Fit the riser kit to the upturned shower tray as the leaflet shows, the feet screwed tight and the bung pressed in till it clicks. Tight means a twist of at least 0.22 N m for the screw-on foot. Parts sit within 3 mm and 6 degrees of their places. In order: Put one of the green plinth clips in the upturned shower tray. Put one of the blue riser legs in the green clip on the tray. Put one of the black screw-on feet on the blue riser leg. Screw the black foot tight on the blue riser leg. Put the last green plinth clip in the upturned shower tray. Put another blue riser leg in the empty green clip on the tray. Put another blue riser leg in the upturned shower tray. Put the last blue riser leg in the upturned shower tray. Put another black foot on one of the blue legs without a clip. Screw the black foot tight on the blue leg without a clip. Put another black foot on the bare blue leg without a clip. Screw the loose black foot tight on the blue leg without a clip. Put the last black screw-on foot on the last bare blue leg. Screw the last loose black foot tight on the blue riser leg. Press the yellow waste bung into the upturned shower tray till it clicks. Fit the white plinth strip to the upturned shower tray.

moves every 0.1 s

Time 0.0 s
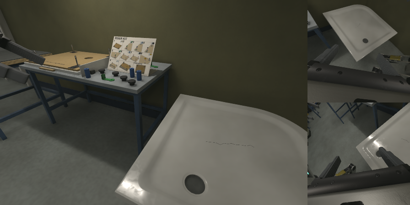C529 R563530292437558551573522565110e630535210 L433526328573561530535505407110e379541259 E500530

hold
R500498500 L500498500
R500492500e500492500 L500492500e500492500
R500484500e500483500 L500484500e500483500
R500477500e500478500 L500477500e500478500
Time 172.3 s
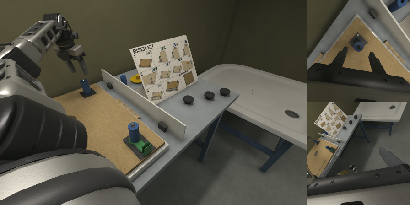C537 R593527221499558581596522485110e572532118 L411578403504599514596500472060e417537325 E550538

B507500501
B520500503
B534500505
B546500506
B554500508
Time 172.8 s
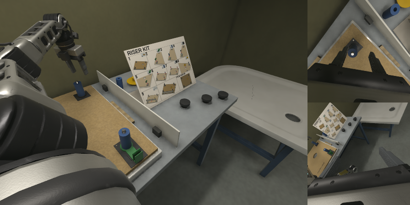C537 R593527221499558581596522485110e574532120 L411578403504599514596500472060e420537326 E550538

B559501509
B560501509
B557500508
B550500507
B541500505
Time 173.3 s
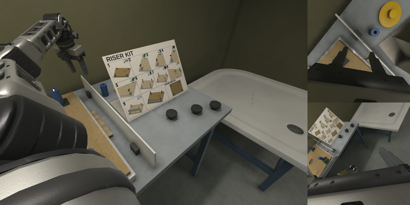C537 R593527221499558581596523485110e571532118 L411578403504599514596500472060e417537324 E550538

B529500504
B514500502
hold
hold
hold
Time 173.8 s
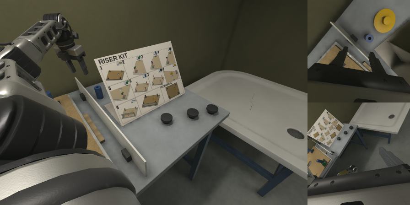C537 R593527221499558581596522485110e572532118 L411578403504599514596500472060e417537325 E550538

hold
hold
hold
L507510504500496500500
L516521508500492500500
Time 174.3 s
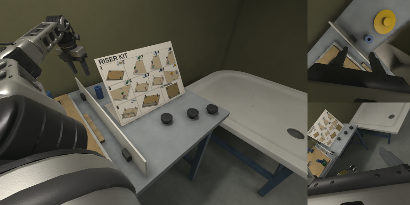C537 R593527221499558581596522485110e572532118 L412580404504599514597500474060e418537325 E550538

L525531511500489500500
L528537513500487500500
L520534510500490500500
L510525507500494499500
L503513503
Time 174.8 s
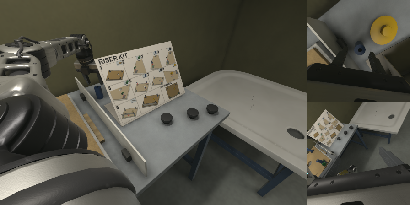C537 R593527221499558581596522485110e572532118 L423597409501599514600500492060e423535329 E550538

L501504501
hold
hold
L501515501
L503528502500501501500
L503527502
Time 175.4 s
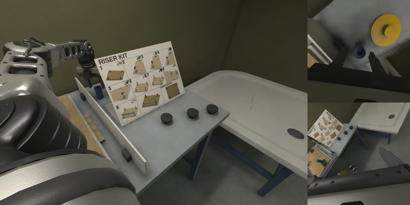C537 R593527221499558581596522485110e572532118 L424604409501599514600500492060e426535331 E550538

L501518502500500500500
L500509501
hold
hold
hold
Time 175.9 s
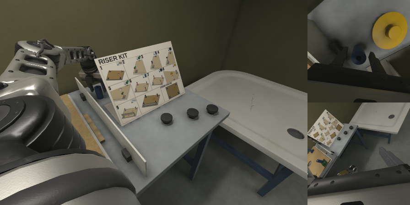C537 R593527221499558581596522485110e572532118 L424609410501599514600500492060e428536333 E550538

L500500500500500500460
L500500500500500500460
L500500500500500500460
L500500500500500500490
L500500500500500500490
L500500500500500500490
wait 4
L500488500
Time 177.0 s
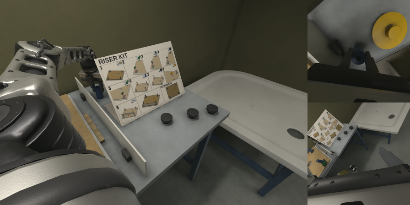C537 R593527221499558581596522485110e572532118 L424609410501599514600500492035e428536333 E550538

L500474500
L500461499
L500452499
L500447498
L501445498
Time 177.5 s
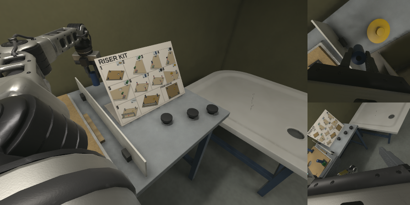C537 R593527221499558581596522485110e572532118 L424584409501599514600500492035e423534329 E550538

L501445497
L501446496
L499454492500497501500
L498464486500493501500
L495477478499488500500
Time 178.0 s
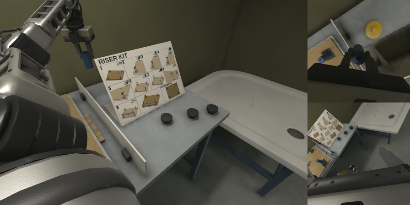C537 R593527221499558581596522485110e572532118 L424560404499599515600501499035e423531330 E550538

L493489472499486499500
L492497474499486500500
L494500479499489500500
L498500488500494500500
hold
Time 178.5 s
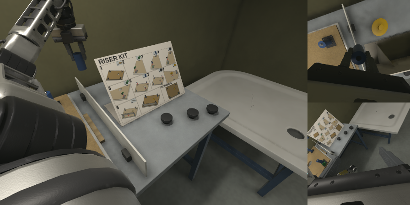C537 R593527221499558581596522485110e572532118 L421558394497599514598500518035e416538323 E550538

Le503503502
hold
hold
hold
B499500500
B494500500
